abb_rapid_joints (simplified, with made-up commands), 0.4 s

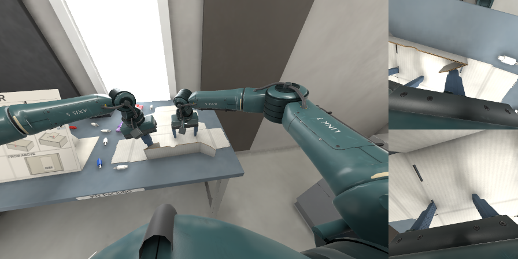R joints 89 16 -102 72 -95 72 -121, 569 -63 16, 18 0 -98, 1 100 0, 87. L joints 92 31 -98 90 -83 75 -122, 494 89 56, 0 -18 -98, 0 98 -18, 0. Torso joints 333. Base. Camera 108 -16 449, 74 -15 -66, -19 -98 0
T_ROB_R: MoveAbsJ [89.4,15.9,-102.4,72.2,-95.5,72.4,-121.0], v10, fine, tool0;
T_ROB_R: g_MoveTo 87.4;
T_ROB_L: MoveAbsJ [91.7,31.0,-97.6,90.1,-82.8,74.7,-122.2], v10, fine, tool0;
T_ROB_L: g_MoveTo 0.0;
Set_torso [332.8];
Set_base [0.0,0.0,0.0];

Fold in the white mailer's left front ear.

T_ROB_R: MoveAbsJ [87.9,14.4,-103.9,70.3,-96.3,72.2,-121.6], v40, fine, tool0;
T_ROB_R: g_MoveTo 88.0;
T_ROB_L: MoveAbsJ [91.3,31.3,-97.3,95.4,-83.9,72.8,-117.1], v80, fine, tool0;
T_ROB_L: g_MoveTo 0.2;
Set_torso [331.6];
Set_base [-0.1,0.1,0.0];
